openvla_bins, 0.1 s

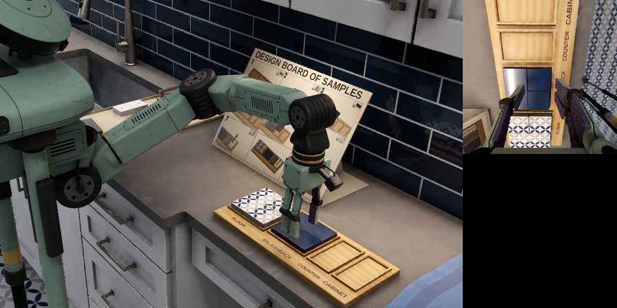R 148 141 1249, -2 89 46, -77 28 -57, 55. Base. Camera 1681, 3 -89 -46

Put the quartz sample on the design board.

114 118 137 128 128 128 137 128 128 128
